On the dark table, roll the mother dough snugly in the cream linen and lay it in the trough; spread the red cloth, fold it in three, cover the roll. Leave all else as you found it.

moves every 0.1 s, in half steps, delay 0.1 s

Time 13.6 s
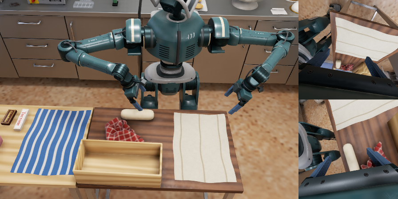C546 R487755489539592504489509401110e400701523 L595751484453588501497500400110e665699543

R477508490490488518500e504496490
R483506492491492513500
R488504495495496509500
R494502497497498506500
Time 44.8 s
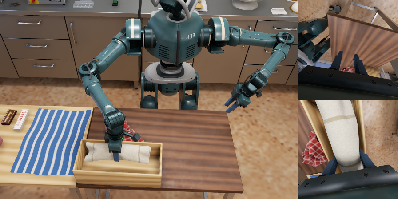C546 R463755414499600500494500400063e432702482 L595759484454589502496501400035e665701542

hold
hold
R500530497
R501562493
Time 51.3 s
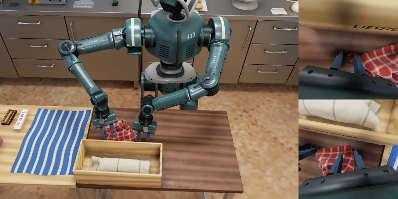C546 R447781453514594470406503466034e399705528 L490793454490596474403497524031e565716481

L501506499501500499469
hold
hold
L503506497
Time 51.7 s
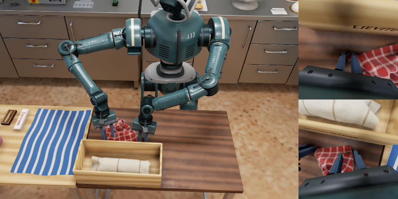C546 R447781453514594470406503466034e399705528 L489793454490596474403497524008e565716481

L503506497
hold
hold
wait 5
R499486501 L506478500
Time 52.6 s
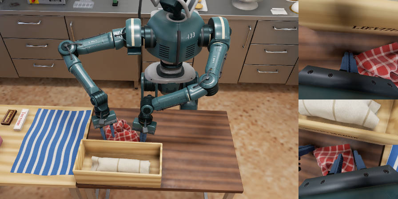C546 R447781453514594470406503466034e399705528 L490793454491596474403497524002e565716481

R500474503 L513446501
R506468505 L530422506
R512470508499498499500 L550418510
R526474510494490495500 L562414512500500500500
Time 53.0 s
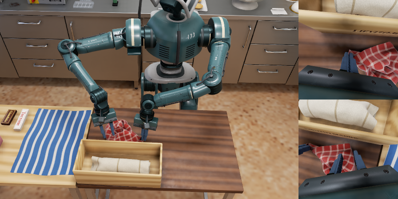C546 R448776453515594469406503465034e398703530 L494781455491596474403497524002e573707477

R542482513491478489503 L566414514
R555486517491472486500 L567412515
R563488517489470485500 L567414515
R566490516488470484500 L567416512501498499500
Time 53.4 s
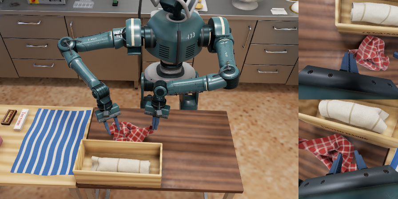C546 R457771456527590467413508451037e398702532 L508762458490596473403497524002e589695475

R566490516488470484500 L564424512503492500500
R567490518488470484500 L563434514509470505500
R569490516488468484503 L560442514518448510500
R566488516488470484500e503502484 L557450511520436513500
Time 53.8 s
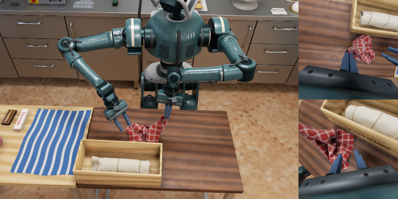C546 R472769460545583467428512431038e398704531 L522747461491597476401493509002e603688477

R566488516488470484500 L556452510520434513500
R566488516488470484500 L556454513519436512500
R566490519488470484500 L556454513520436510500
R566488516488470484500 L556454513522434512500
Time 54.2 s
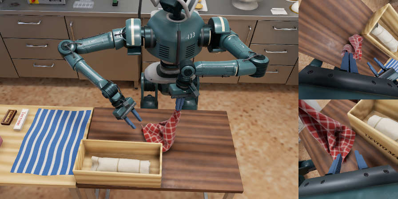C546 R486767463561574472447512416040e399705527 L534736464491599486409486461001e615686480

R566488516488468484503 L557454511520434513500
R569490516488468484500 L557454511520434513500
R566490516488470484500 L556454513519434512500
R564488515488470484500 L554454511519434512500
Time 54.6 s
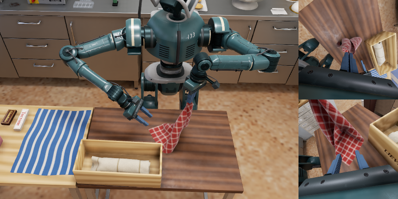C546 R501765467575564481469509405043e402710520 L546726466485599496440487421001e628684487

R565488518488470484500 L554454511520434513500
R567488518488470484500 L557454511522434512500
R562490515489472485503 L554458511519440512500e552488547
R537494509492482490500 L532474507512464508500
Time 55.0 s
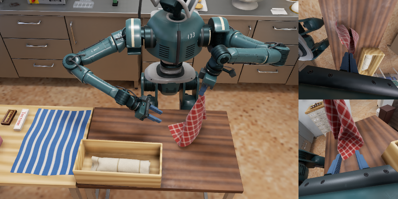C546 R515762470585553494491503400043e407717512 L558716469477597501486497401001e640682497

L510490504504486501500
R500500500 L500500500501498499500
L499502499
hold
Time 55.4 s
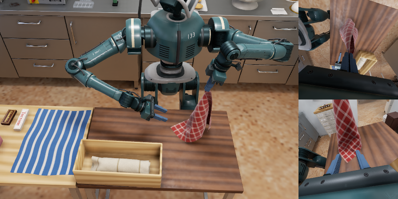C546 R518762471586551497497501400046e408719511 L561714470475597501497500400001e641681498

L500500500
hold
hold
hold
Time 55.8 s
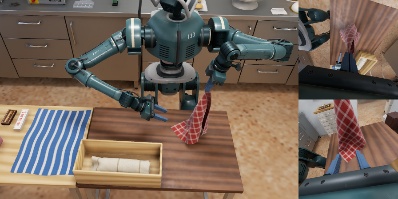C546 R518762471586551497497501400046e408718511 L561714470475597501496500400001e641681498

hold
hold
hold
hold
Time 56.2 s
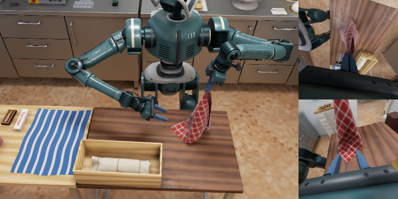C546 R518762471586551497497501400046e408718511 L561714470475597501496500400001e641681498

hold
hold
hold
hold
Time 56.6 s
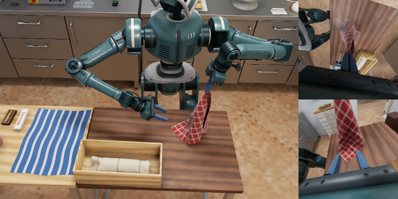C546 R518762471586551497497501400046e408718511 L561714470475597501496500400001e641681498

hold
hold
hold
hold
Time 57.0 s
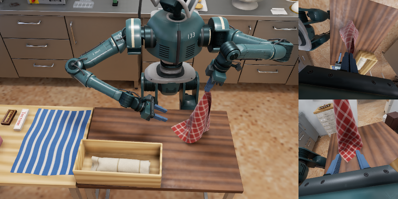C546 R518762471586551497497501400046e408718511 L561714470475597501496500400001e641681498

hold
hold
hold
hold
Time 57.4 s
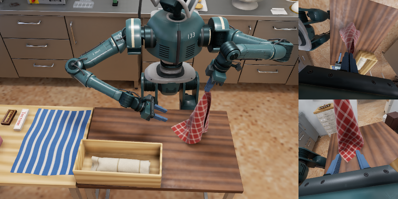C546 R518762471586551497497501400046e408718511 L561714470475597501496500400001e641681498

hold
hold
hold
hold
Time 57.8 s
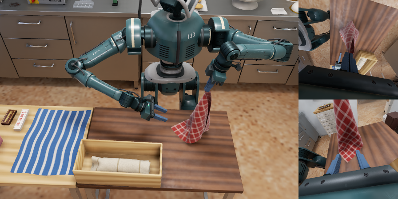C546 R518762471586551497497501400046e408718511 L561714470475597501496500400001e641681498

hold
hold
hold
hold
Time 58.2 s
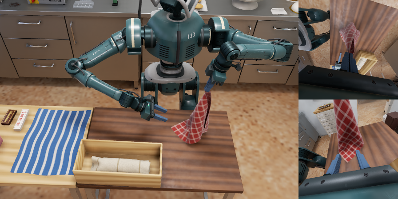C546 R518762471586551497497501400046e408718511 L561714470475597501496500400001e641681498

hold
hold
hold
hold
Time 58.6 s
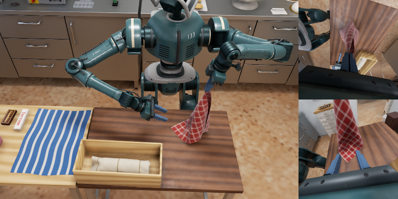C546 R518762471586551497497501400046e408718511 L561714470475597501496500400001e641681498

hold
hold
hold
hold
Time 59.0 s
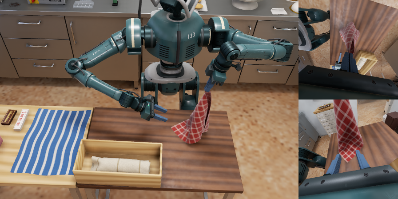C546 R518762471586551497497501400046e408718511 L561714470475597501496500400001e641681498

hold
hold
hold
hold
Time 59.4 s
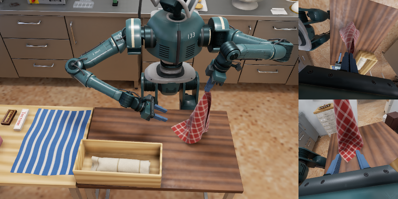C546 R518762471586551497497501400046e408718511 L561714470475597501496500400001e641681498

hold
hold
hold
hold
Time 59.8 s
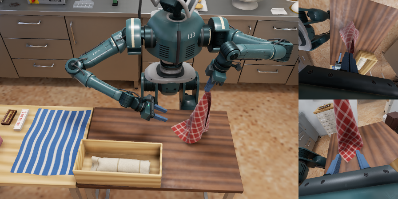C546 R518762471586551497497501400046e408718511 L561714470475597501496500400001e641681498

hold
hold
hold
hold
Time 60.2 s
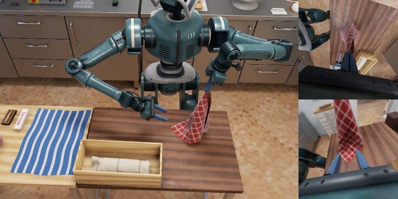C546 R518762471586551497497501400046e408718511 L561714470475597501496500400001e641681498

hold
hold
hold
hold
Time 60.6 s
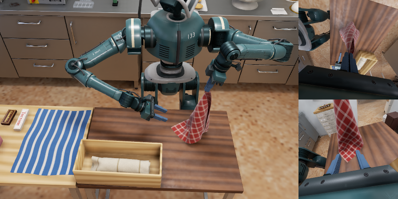C546 R518762471586551497497501400046e408718511 L561714470475597501496500400001e641681498

hold
hold
hold
hold
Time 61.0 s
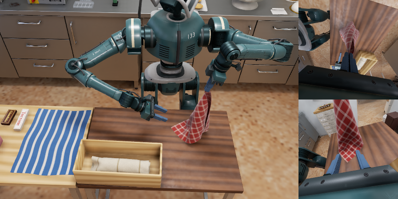C546 R518762471586551497497501400046e408718511 L561714470475597501496500400001e641681498

hold
hold
hold
hold
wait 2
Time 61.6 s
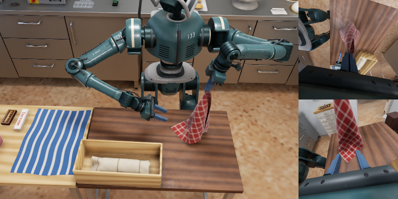C546 R518762471586551497497501400046e408718511 L561714470475597501496500400001e641681498

hold
hold
L500486500496514502500
L500472500492528503500
L503468500489532503500
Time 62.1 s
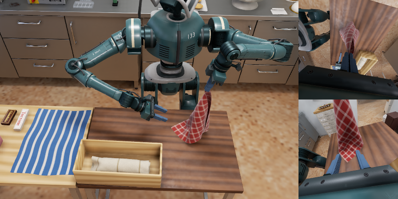C546 R518762471586551497497501400046e408718511 L561712470474597501489498401001e641681498

L503468500490532502500
L501468501492534503500
L500468500492534503500
L501468499490534505500
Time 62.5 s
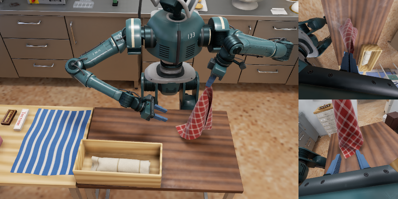C546 R518762471586551497497501400046e408718511 L561705470472596501466491407001e640680497

L501468501489534503500
L501472501489532503500
L501476499489534503500
L501482499489534503500
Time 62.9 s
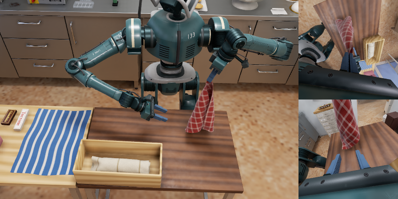C546 R518762471586551497497501400046e408718511 L562699470470595500444483419001e639680497

L500486500489534503500e501498501
L500490500489532503500
L500492500489532503500
L503492500488532505500
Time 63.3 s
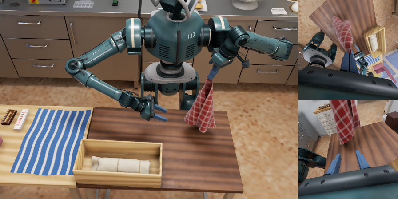C546 R518762471586551497497501400046e408718511 L562696470467595500426475437001e639680497

L503492500488532505500
L501492501489532503500
L500492500489534503500
L499492499488534505500
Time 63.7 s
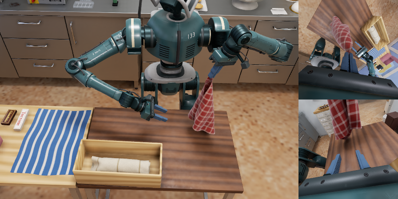C546 R518762471586551497497501400046e408718511 L562694470465594501415468459001e640682496

L500492500489530503500
L501494501493518502500
hold
hold
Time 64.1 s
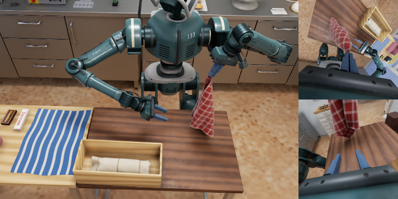C546 R518762471586551497497501400046e408718511 L562693470463593501410464477001e639683496

L500500500500500500500
hold
hold
hold
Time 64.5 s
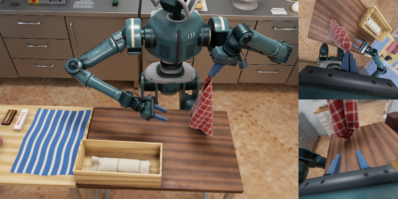C546 R518762471586551497497501400046e408718511 L562693470463593501410464477001e639683496

hold
hold
hold
hold
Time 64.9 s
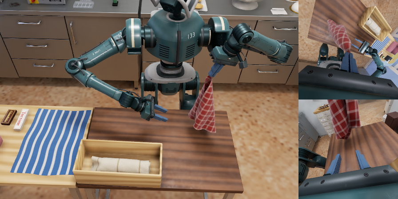C546 R518762471586551497497501400046e408718511 L562693470463593501410464477001e639683496

hold
hold
hold
hold
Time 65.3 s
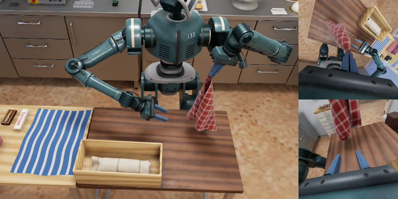C546 R518762471586551497497501400046e408718511 L562693470463593501410464477001e639683496

hold
hold
hold
hold
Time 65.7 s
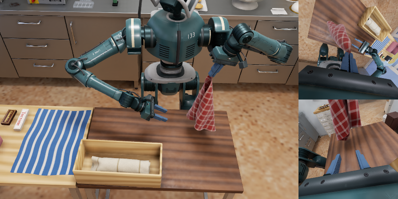C546 R518762471586551497497501400046e408718511 L562693470463593501410464477001e639683496

hold
hold
hold
hold
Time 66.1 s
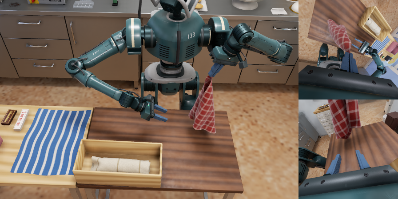C546 R518762471586551497497501400046e408718511 L562693470463593501410464477001e639683496

hold
hold
hold
hold
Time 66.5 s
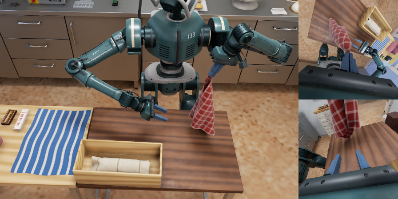C546 R518762471586551497497501400046e408718511 L562693470463593501410464477001e639683496

hold
hold
hold
hold
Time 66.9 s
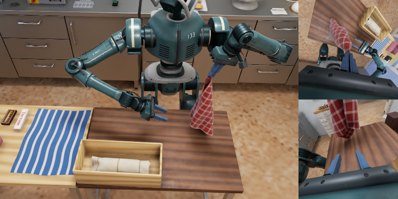C546 R518762471586551497497501400046e408718511 L562693470463593501410464477001e639683496

hold
hold
hold
hold
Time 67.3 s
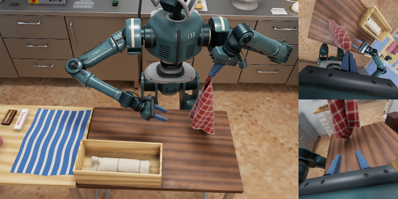C546 R518762471586551497497501400046e408718511 L562693470463593501410464477001e639683496

hold
hold
hold
hold
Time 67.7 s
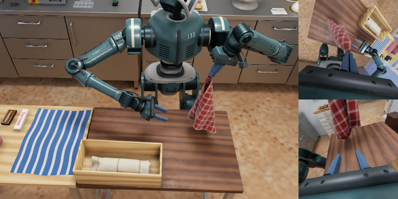C546 R518762471586551497497501400046e408718511 L562693470463593501410464477001e639683496

hold
hold
hold
hold
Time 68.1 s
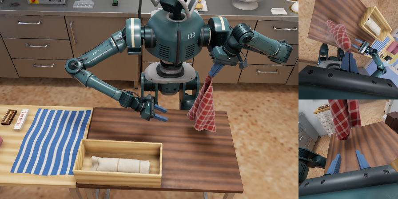C546 R518762471586551497497501400046e408718511 L562693470463593501410464477001e639683496

hold
hold
R517462499498512496494
R532424497498524493488
R540408498497528492500
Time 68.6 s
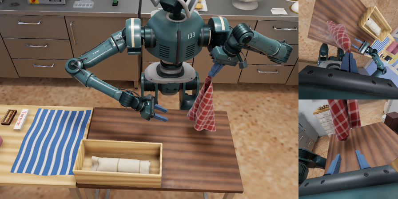C546 R520756471587549492491500400041e408715510 L562693470463593501410464477001e639683496

R538412499497526492493e505492486
R540410498498528490500e513514482
R539410495498530490495
R539406495500526492500
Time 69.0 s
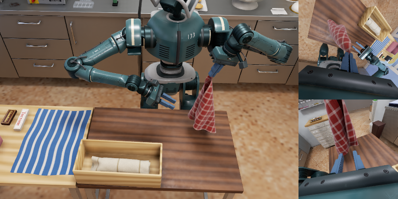C546 R529737470586543473471499404025e410716506 L562693470463593501410464477001e639683496

R539406495502520491496
R541414491504518493500
R543424488503520494500e566492427
R547444481497520494500
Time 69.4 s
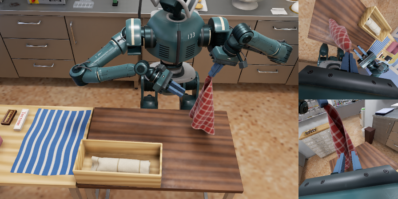C546 R538718469583539461457502410020e422717492 L562693470463593501410464477001e639683496

R548466473491518495500 L501500499
R534484480493512496500
R514496491
hold
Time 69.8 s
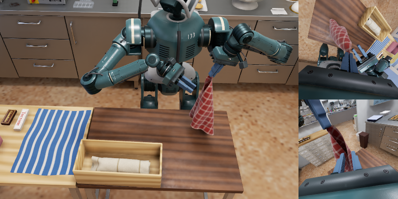C546 R546711465580535451447500415020e433718484 L562693469463593501410464477001e639683496

hold
hold
L500500500
hold
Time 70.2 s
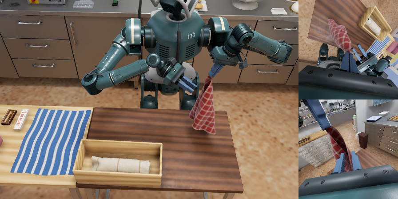C546 R546711465580535450447500415020e433719484 L562693470463593501410464477001e639683496

R500502500
hold
hold
hold
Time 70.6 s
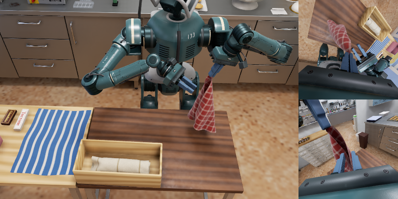C546 R546711465580535451447500415020e432719484 L562693470463593501410464477001e639683496

hold
hold
hold
hold
R501498499500500500497
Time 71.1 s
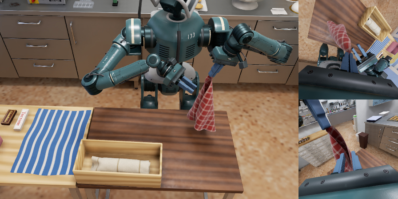C546 R546711465580535451447500415020e432719484 L562693470463593501410464477001e639683496

R519496488
R536494476
R541500472
R538506475
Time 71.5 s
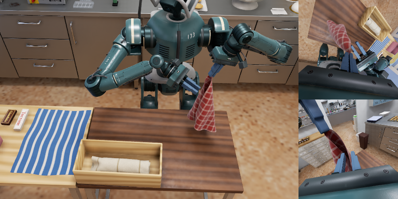C546 R552711461580535451447500415017e439719481 L562693470463593501410464477001e639683496

R537510477
R533516479
R518530486e510514501
R504544496
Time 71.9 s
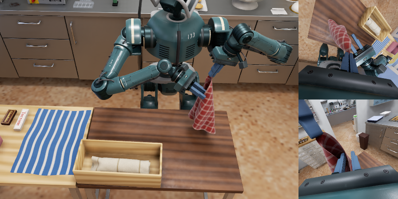C546 R559715457580535451447500415017e445721479 L562693470463593501410464477001e639683496

R496552499
R497552500501500499497
R499552499
R499552499500500500500
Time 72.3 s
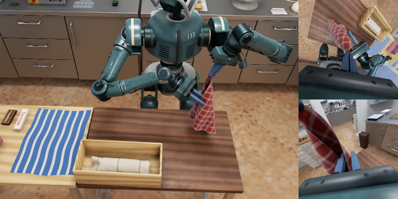C546 R558726457580535451447501415014e442729483 L562693470463593501410464477001e639683496

R499552499e491526519
R500552497e492524517
R500552497e494526519
R500552497e495528520
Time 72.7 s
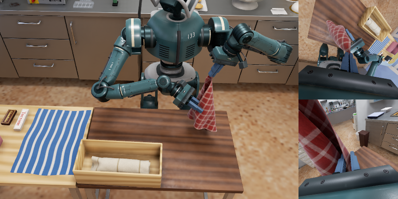C546 R558738456580535451447500415014e441735487 L562693470463593501410464477001e639683496

R500550497e497528521
R500552497e498532526
R501552496e503548535
R501550496e509560546
